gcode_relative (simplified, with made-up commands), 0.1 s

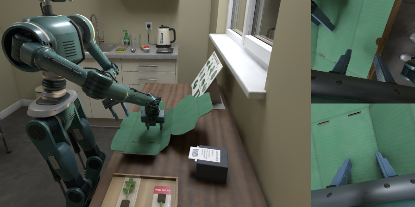R 481 2 18, 0 46 -89, 100 -1 0, 56. L 305 40 53, 44 -16 -89, -90 -7 -43, 52. Base. Camera 619 -1022 618, -12 90 -41, 99 12 -2

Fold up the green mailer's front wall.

T1 G91 G1 X0.0 Y1.0 Z-1.0 A0.0 B0.0 C0.0 S56.5
T2 G91 G1 X1.0 Y-0.1 Z-10.9 A0.0 B-0.1 C0.5 S52.4
